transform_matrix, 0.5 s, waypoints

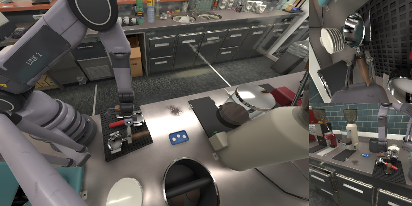R 115 -284 74, -55 -31 -78, 46 66 -59, 24. Camera 43 -463 557, 51 30 -81, 50 -86 0
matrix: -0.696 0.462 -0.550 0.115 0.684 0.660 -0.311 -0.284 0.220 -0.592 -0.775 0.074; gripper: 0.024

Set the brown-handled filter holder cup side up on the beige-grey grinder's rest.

matrix: -0.914 -0.047 -0.403 0.252 0.208 0.799 -0.564 -0.400 0.348 -0.600 -0.721 0.098; gripper: 0.000
